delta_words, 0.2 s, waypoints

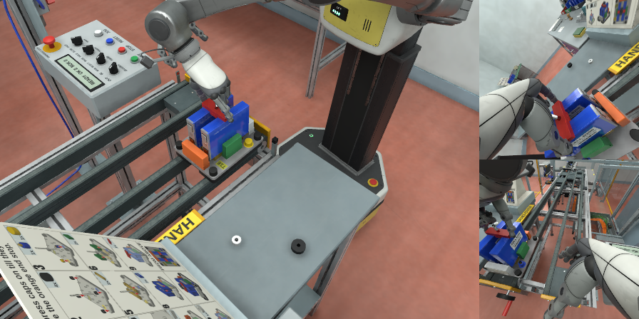R -145 642 926, 49 85 -19, -74 29 -60, 104, tips 9 -10 133, 25 112 135, 7 113 135, -11 113 131. L -60 654 695, 15 98 15, -73 1 68, 56, tips 11 -2 134, 16 -100 136, 7 -48 68, -11 -47 60. Base. Camera 815, 0 78 63, 100 0 0

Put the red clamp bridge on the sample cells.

R right 0 tipaway 0 L up 12 near 2 open 4t499503500i500497500m500501501r500501500 B500499500
